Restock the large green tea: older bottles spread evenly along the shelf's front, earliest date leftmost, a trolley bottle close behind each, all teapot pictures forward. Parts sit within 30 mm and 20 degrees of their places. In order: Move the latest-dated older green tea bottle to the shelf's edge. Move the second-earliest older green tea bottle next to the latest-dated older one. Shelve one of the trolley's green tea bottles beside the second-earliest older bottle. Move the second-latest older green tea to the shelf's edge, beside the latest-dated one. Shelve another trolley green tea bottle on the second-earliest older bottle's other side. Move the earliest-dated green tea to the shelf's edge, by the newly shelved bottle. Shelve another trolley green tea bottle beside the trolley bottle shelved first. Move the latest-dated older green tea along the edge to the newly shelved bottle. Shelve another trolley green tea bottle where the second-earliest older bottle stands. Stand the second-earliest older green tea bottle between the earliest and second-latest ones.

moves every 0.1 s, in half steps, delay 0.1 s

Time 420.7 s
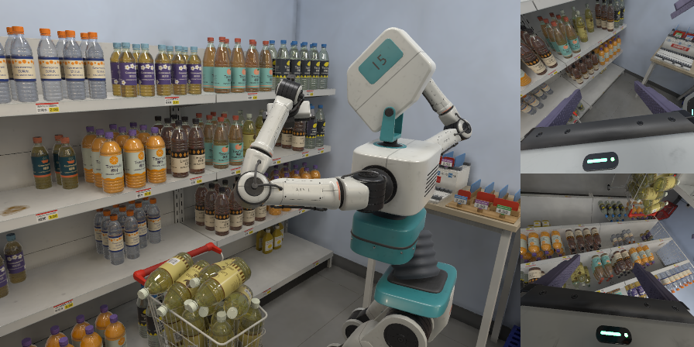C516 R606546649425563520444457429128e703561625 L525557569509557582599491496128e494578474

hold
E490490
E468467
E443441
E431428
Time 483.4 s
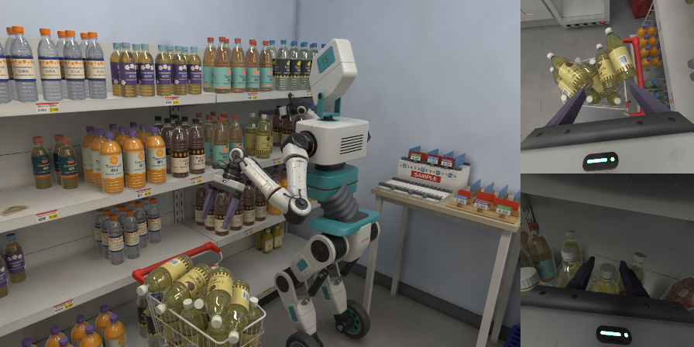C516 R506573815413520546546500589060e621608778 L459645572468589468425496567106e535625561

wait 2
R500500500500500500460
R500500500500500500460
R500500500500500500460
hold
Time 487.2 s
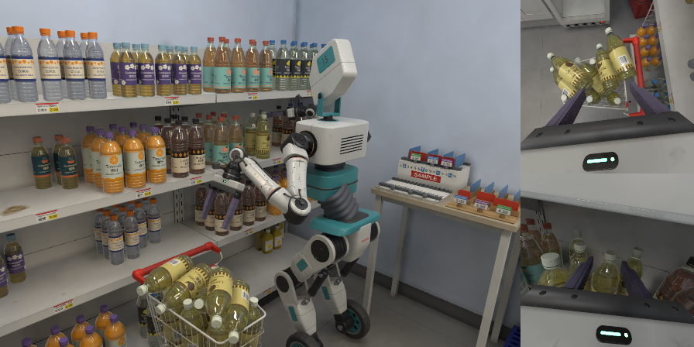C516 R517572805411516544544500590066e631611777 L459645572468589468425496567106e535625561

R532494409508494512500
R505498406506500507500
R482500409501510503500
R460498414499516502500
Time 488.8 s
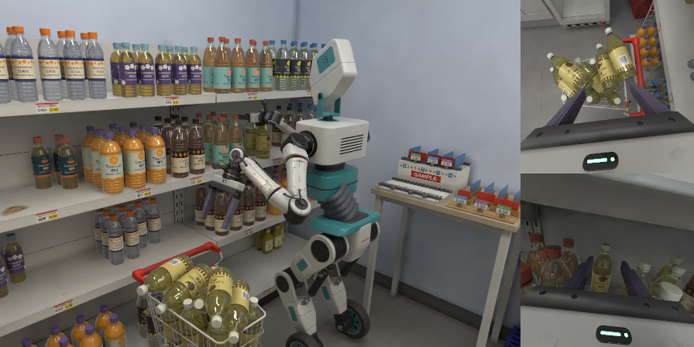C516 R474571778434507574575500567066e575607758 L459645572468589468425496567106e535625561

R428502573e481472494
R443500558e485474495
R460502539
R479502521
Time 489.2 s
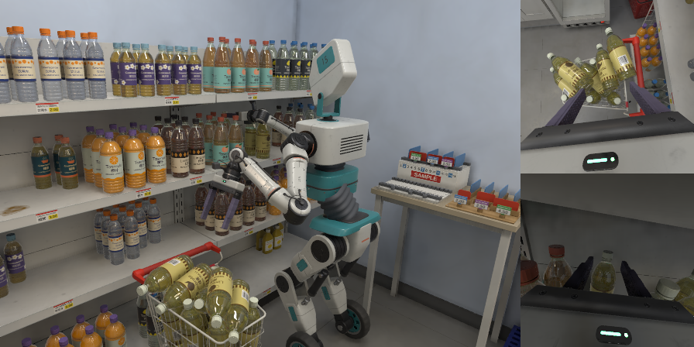C516 R460571791434507574575500567066e571601756 L459645572468589468425497567106e535625561

hold
hold
hold
hold
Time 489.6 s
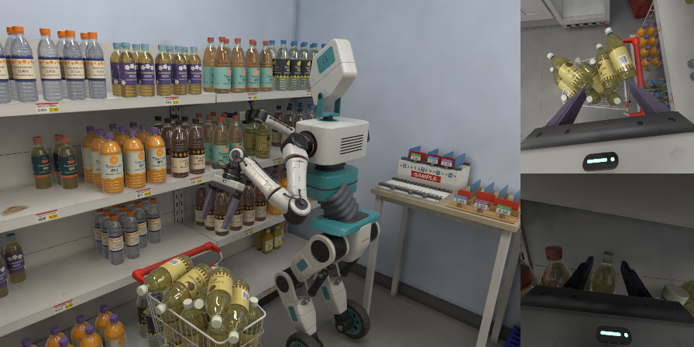C516 R459572793433507574574500567066e570600756 L459645572468589468425496567106e535625561

hold
R493500510
R482500520
R470500533
R463498543
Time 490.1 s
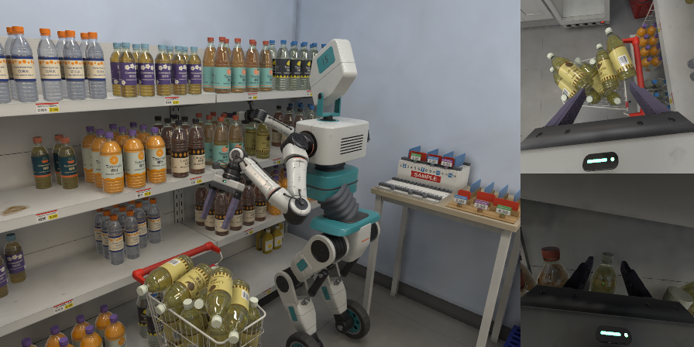C516 R457572795433507574574500567066e569599755 L459645572468589468425496567106e535625561

R461498544
R461500542500500500460
R473500530500500500460
R484498517500498500460
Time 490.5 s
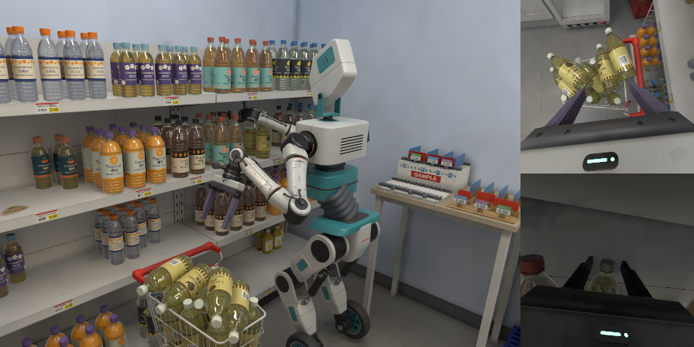C516 R448572805433508574574500567066e564592751 L459645572468589468425496567106e535625561

R492498507
R499500502500500500460
R500500500500500500470
hold
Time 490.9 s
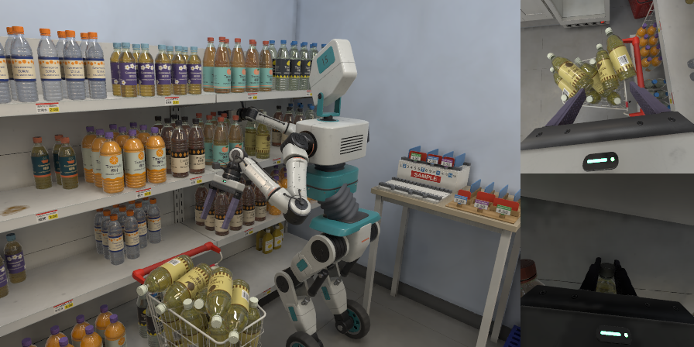C516 R446571807433508574574500568030e563589750 L459645572468589468425497567106e535625561

hold
hold
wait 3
R500496500
R500486500
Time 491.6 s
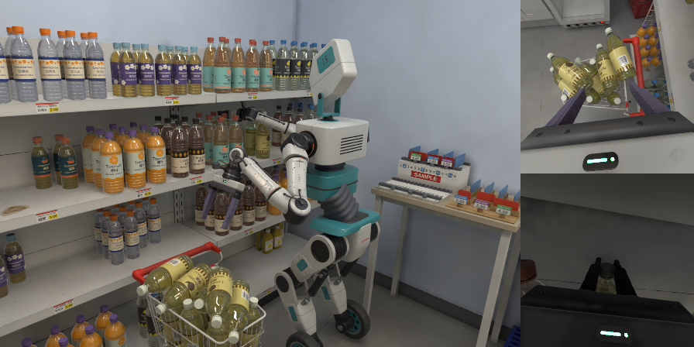C516 R446572807433508573574500568030e563589750 L459645572468589468425496567106e535625561

R500476500
R501474498
hold
R500486496
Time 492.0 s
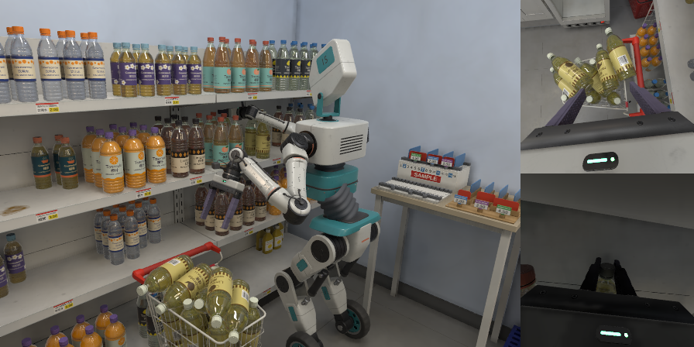C516 R446569807433508573574500568030e562588750 L459645572468589468425497567106e535625561

hold
L501500498
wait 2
R502492496
R504490495
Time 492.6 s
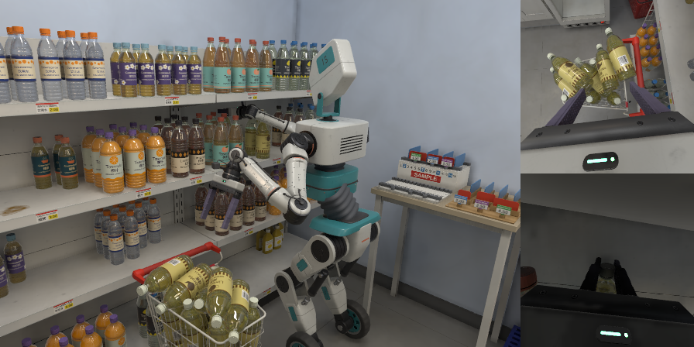C516 R446569807433508573574500568030e562587749 L459645572468589468425497567106e535625561

hold
hold
hold
hold
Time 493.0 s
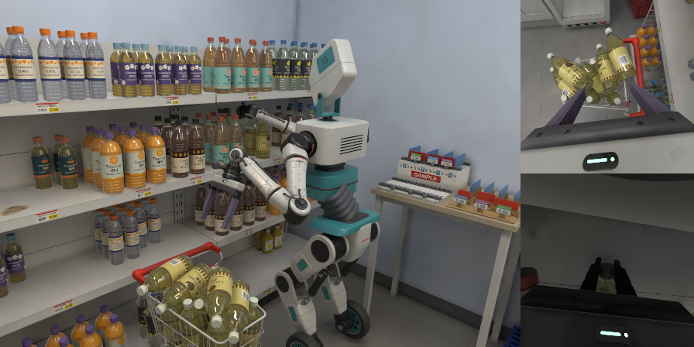C516 R446568807433508573574500568030e562587750 L459645572468589468425497567106e535625561

hold
R511494485500498500500
R523494469500496500500
R541496448500492500500e535542535
R554494430500490500500e546546540
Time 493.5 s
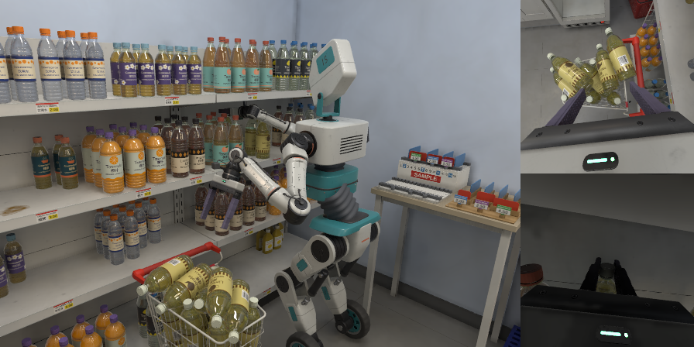C516 R448568804431508572573500569030e565591752 L459645572468589468425497567106e535625561

R562496420500488500500e545546536
R564492417500488500500e542542528
R564494417500488500500e537536521
R564494417500488500500e532530517
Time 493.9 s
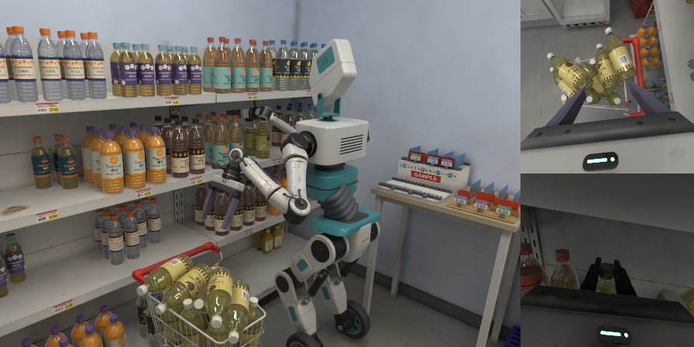C516 R461568787425508566566500575030e574601760 L459645572468589468425497567106e535626561

R566496418500488500500e529528513
R566496418500486500500e525524509
R565494419500486500500e523520508
R567494425500486500500e524518511
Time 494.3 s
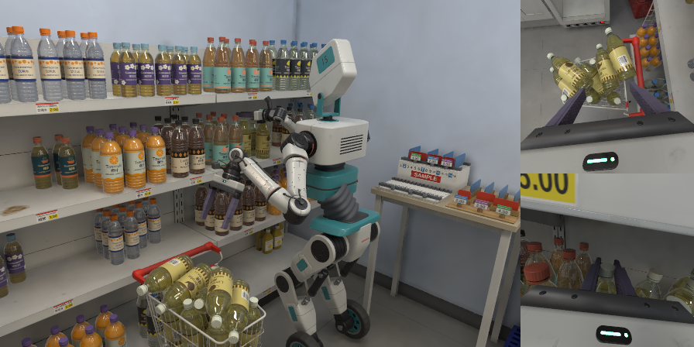C516 R475568769419508558558500582030e581608763 L459645572468589468425497567106e535625561

R571496440500480500500e539518520
R575496459500474500500e563522531
R582494480500470500500e589524540
R587494493500466500500e615518543
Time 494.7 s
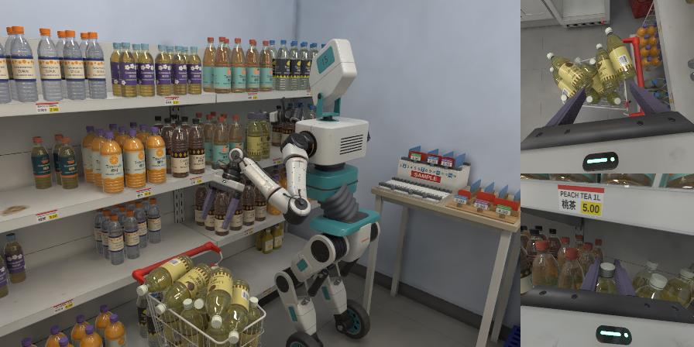C516 R491568755411508544544500590030e590612767 L459645572468589468425497567106e535625561

R588494504500468500500e631512539
R587494517499472502500e643504529
R583494535499480502500e649496519
R580494551502488501500
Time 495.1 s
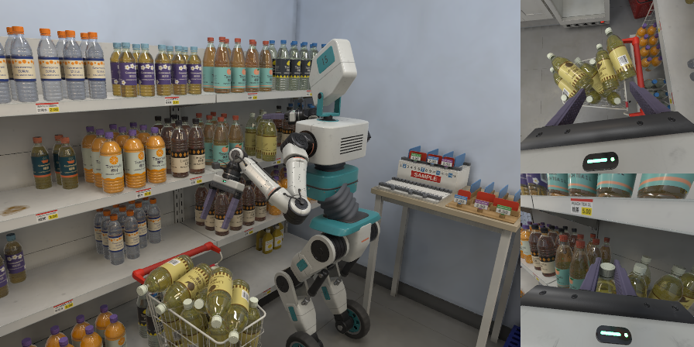C516 R510569756403508521521500598030e618615775 L459645572468589468425497567106e535625561

R569492566
R554492575500502500500
R529492577499512502500
R508494569499518502500
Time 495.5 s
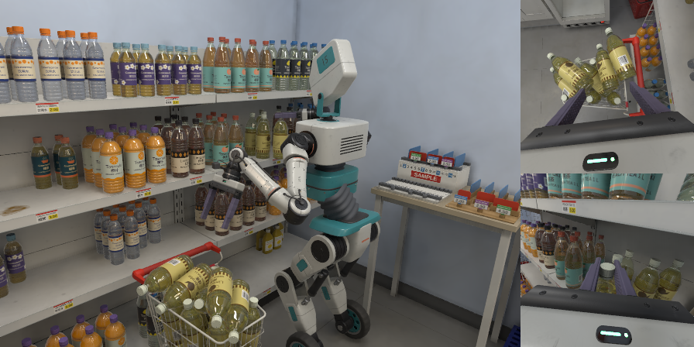C516 R525568769402509516516500599030e647611774 L459645572468589468425497567106e535626561

R499494546499516502500
R497496521
R499494506
hold
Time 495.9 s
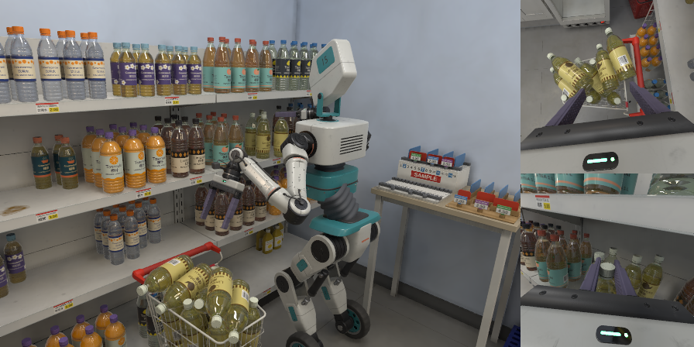C516 R526568780404508526526500597030e647611774 L459645572468589468425497567106e535626561

hold
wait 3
R501498498
hold
R501496498
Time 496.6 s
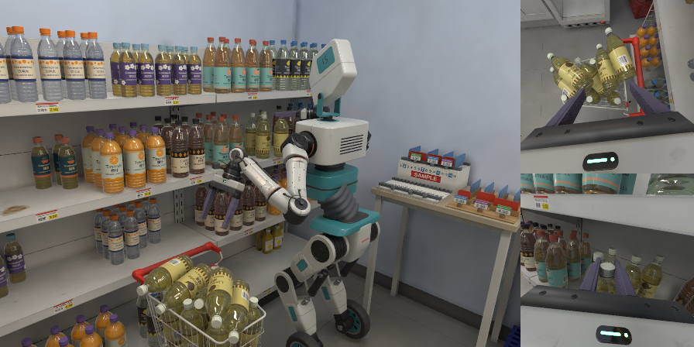C516 R526568780404508526526500597030e647611774 L459645572468589468425497567106e535626561

hold
hold
R500496509502508501500
R501496522502516501500
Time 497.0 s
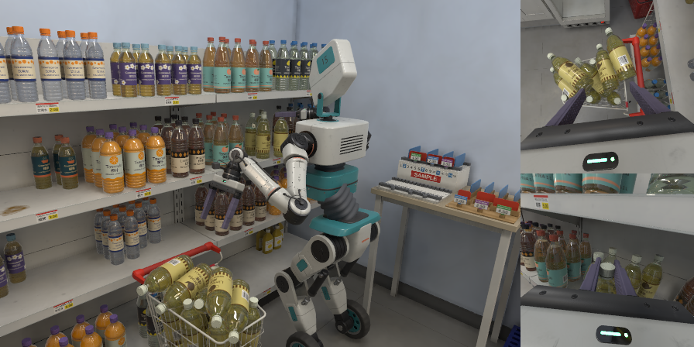C516 R526568781404508527527500596030e647611774 L459645572468589468425497567106e535626561

R500494539500524500500
R501494551500532500500
R501494557502538501500
R502494558502538501500
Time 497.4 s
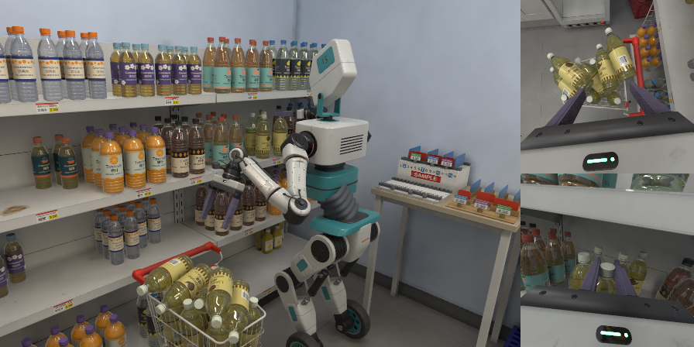C516 R526568790412508546546500589030e641613775 L459645572468589468425497567106e535626561

R500492553500538500500
R497494547500538500500
R488496527500536500500
R481496509502534501500
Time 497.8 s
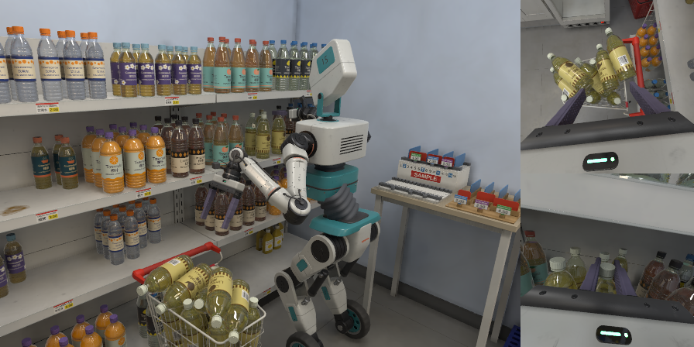C516 R525568802428508569570500572030e626614776 L459645572468589468425497567106e535626561

R481500498502524501500
R489504495500514500500
R497508497500506500500
R499508497
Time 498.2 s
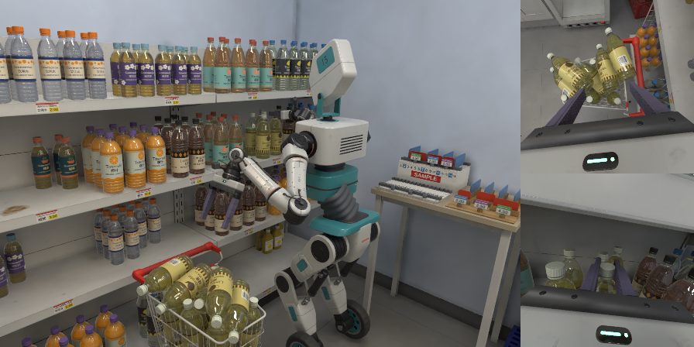C516 R521570802440508580580500560030e612614774 L459645572468589468425497567106e535626561

R501506498
R503504499500500500530
hold
hold
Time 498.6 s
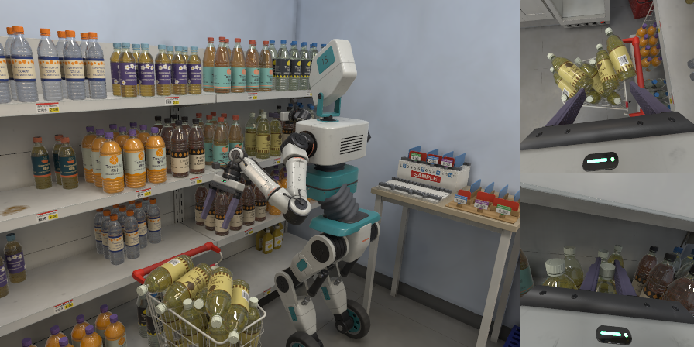C516 R521571802440507580580500560031e612616774 L459645572468589468425497567106e535625561

hold
hold
hold
hold
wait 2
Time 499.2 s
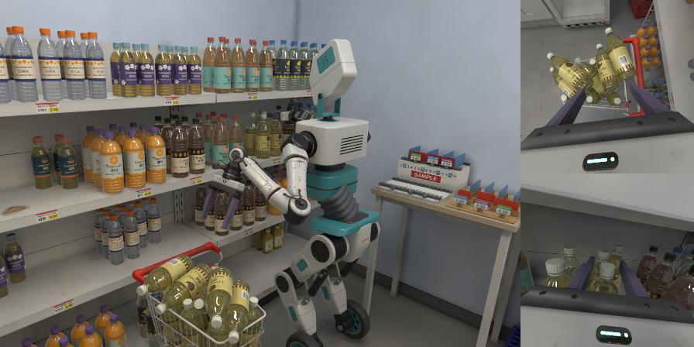C516 R521571801440507580580500560060e612616774 L459645572468589468425497567106e535626561

hold
R499502502
hold
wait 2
L499510488501496503500
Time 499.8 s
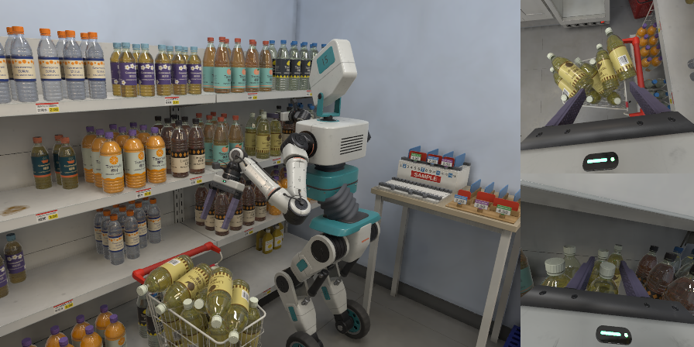C516 R521572802440507580580500560060e612616774 L459645572468589468425496567106e535626561

L497522472501492507500
R500500500 L498538451500486511500
L501552435498478514500
L506558428496472514500
